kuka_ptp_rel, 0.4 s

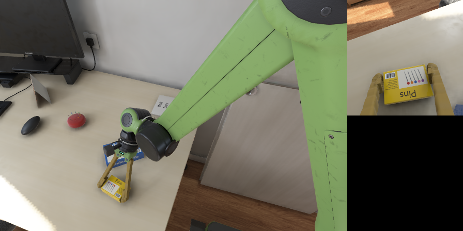R joints -65 35 153 38 99 79, 133 568 767, -63 12 -76, 18 98 0, 84. Torso joints 141. Camera -33 339 1373, 68 16 -72, 29 -96 5

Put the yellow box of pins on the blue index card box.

PTP_REL {A1 0.02, A2 -1.87, A3 -1.74, A4 0.00, A5 -0.28, A6 0.38}
GRIP(75.0)
